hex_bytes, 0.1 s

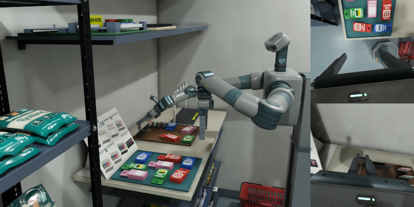R -118 672 1977, -73 63 26, 33 0 94, 24. L 224 521 1380, 0 100 0, 24 0 97, 128. Base. Camera 788, 0 26 96, 100 2 0

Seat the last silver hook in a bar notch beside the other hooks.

82290671D800800800D87800800800800800800000800800800
